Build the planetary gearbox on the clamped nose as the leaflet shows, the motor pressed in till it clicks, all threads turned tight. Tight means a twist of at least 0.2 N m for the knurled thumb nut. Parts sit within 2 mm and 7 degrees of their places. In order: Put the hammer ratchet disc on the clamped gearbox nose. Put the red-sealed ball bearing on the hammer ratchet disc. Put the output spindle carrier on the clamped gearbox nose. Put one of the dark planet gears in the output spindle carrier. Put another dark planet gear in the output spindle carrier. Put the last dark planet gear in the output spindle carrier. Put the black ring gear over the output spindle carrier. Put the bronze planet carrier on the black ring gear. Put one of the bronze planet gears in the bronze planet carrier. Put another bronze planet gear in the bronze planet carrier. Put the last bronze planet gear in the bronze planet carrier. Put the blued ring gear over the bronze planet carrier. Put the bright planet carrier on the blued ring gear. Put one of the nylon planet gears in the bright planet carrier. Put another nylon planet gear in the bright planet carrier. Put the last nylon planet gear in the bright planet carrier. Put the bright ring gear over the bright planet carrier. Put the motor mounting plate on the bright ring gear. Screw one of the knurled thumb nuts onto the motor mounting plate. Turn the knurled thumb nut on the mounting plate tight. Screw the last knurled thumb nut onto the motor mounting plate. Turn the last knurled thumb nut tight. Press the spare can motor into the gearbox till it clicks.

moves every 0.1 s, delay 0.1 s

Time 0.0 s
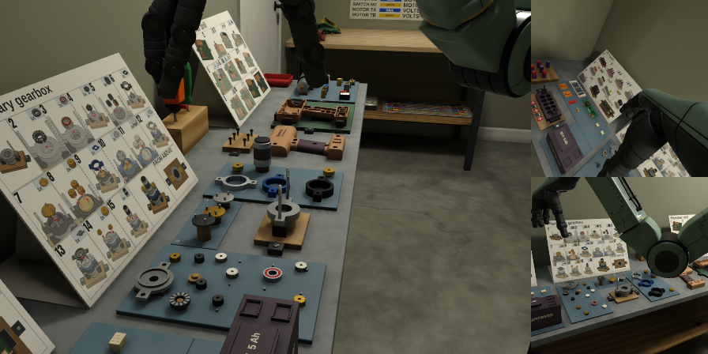C525 R494526359500600500402500480115t519487648i527625649m505626650r484626645e573529404

hold
Rm500498500
Ri497500500m500477498r500488501
Ri495500500m501448482r500451492
Ri493500499m502437455r502431465
Rm502456451r503443438
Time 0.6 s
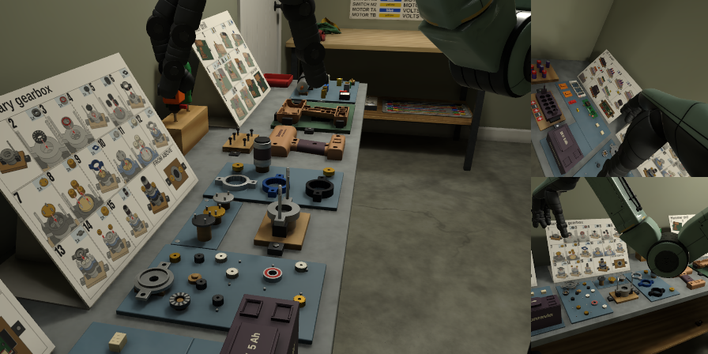C525 R494526359500600500402500480104t519487648i524625649m505596645r484604646e573529404

Rm502482467r504475447
Rm501496487
Rm500499493r500500492
Ri500501500m500500494
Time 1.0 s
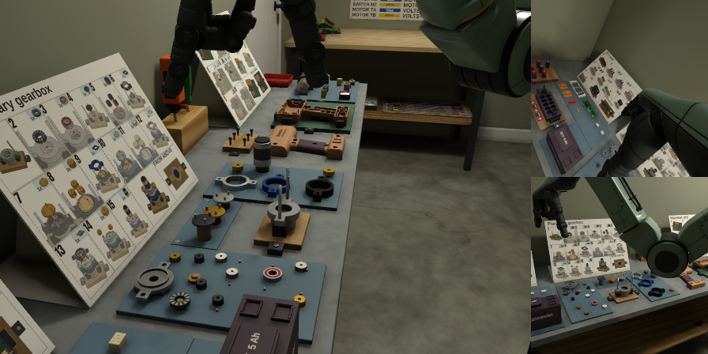C525 R494526359500600500402500480081t520487647i520621650m508553595r487548582e573529404

R501507508500501500500t500503501i500497500
R501518521500503500500t500507501i500493500
R502528532500504500500t500510501i500491500
R503533537500504500500t500510500i500491500
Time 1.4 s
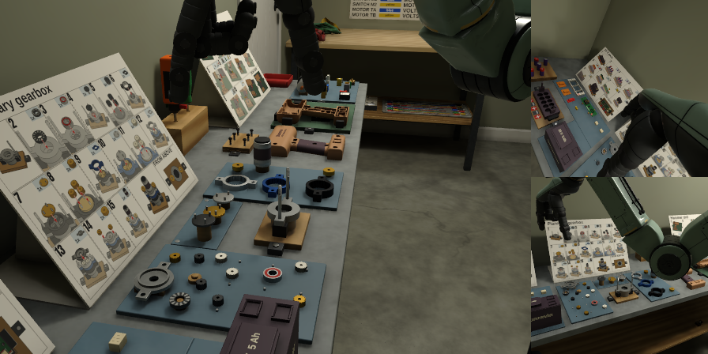C525 R494531365500600500401500483072t520493649i520615650m508553590r487548580e577534409

R502534539500505500500t500510500i500491500
R502535539500505500500t500510500i500490498
R503535538500505500500t500510500i500489492
R503534538500505500500t500510495i501490487
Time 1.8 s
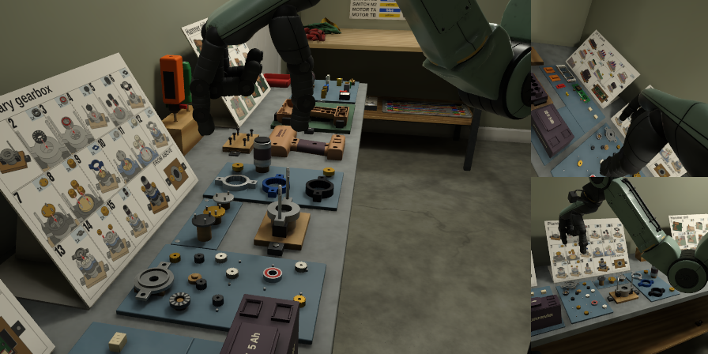C525 R495546382500600500401500490052t520506649i520601649m508553590r487548580e586544421

R502530534501504500500t500511488i502491484
R502525528501503500500t501509484i502492489
R501516518500502500500t502507486i501497495
R501506507500501500500t501506491i500497498
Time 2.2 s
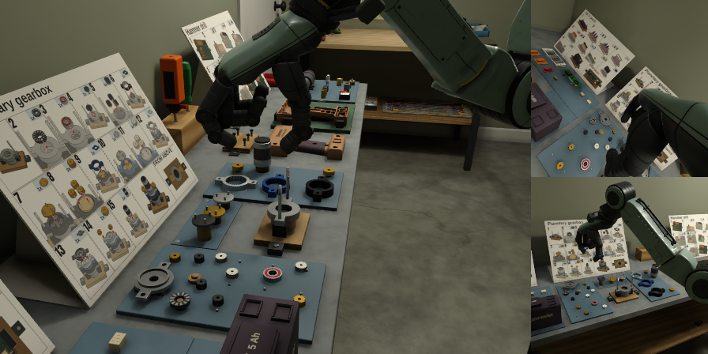C525 R496558395500600500400500495033t521519637i522589632m508553590r487548580e593548427

Rt501505496i501496499
R500500499i500496500
hold
Rt500502500
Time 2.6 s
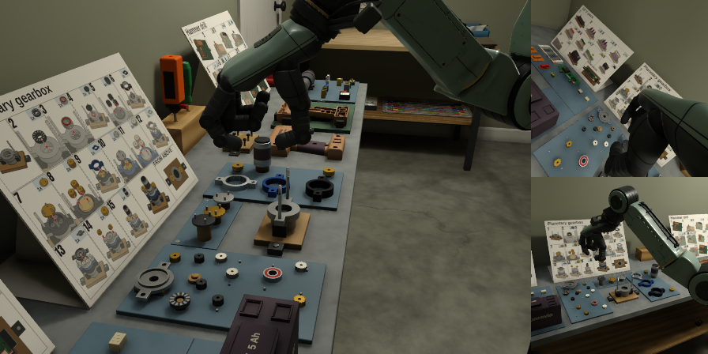C525 R497559396500600500400500496024t522525629i523585630m508553590r487548580e594548428

Rt500501500i500499500
Rt500504499i501496499m500500498r500500498
Rt500501500i500500499m500499500r499500500
Rt500501500i500501500m500500501r500500501
Rm500500501r500500501
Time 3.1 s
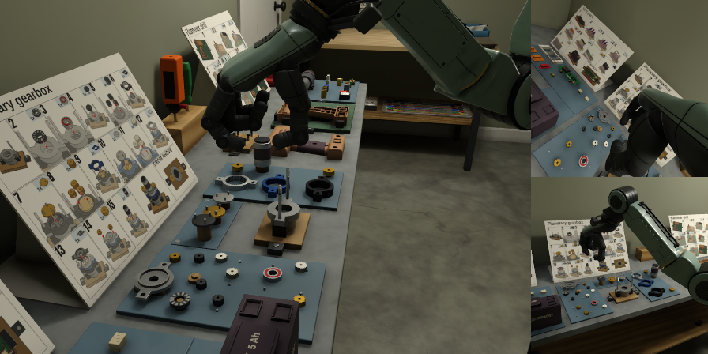C525 R497559396500600500400500496020t522528628i523582630m508552589r486548579e594548428

hold
hold
R492511495500496500500
R482523490500491500500
R477531487500488500500
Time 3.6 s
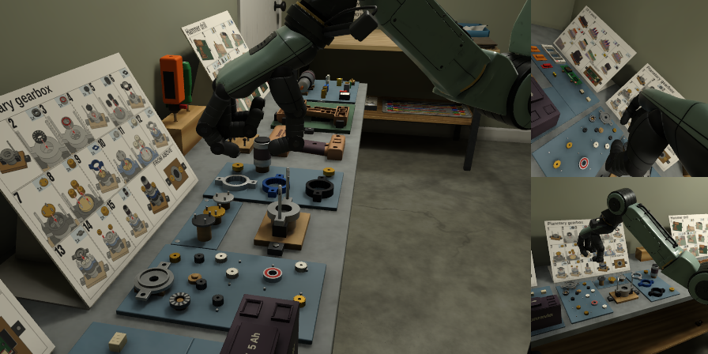C525 R493564394500600500401500489020t522528628i523583630m508552590r487548580e593548428

R475535486500486500500
R474537486500486501500
R474536486499486501500
R476537486499486501500
